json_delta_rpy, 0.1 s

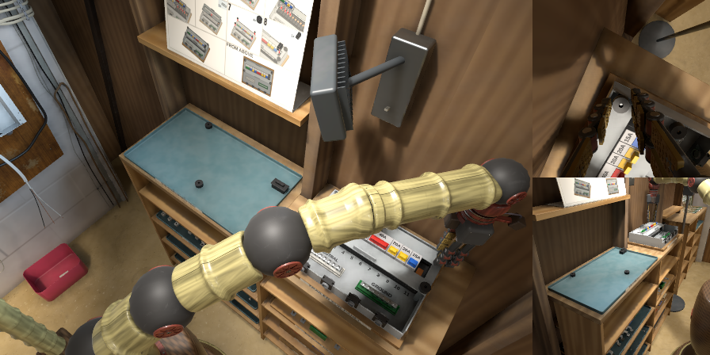R 627 -505 105, 0 0 -100, -91 -42 0, 29. Base. Camera 65 -386 919, 51 35 -79, 55 -84 -1

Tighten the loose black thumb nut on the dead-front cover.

{"arm": {"rotation": {"roll": 0.0, "pitch": 0.0, "yaw": -0.6}, "grip": 0.14}}
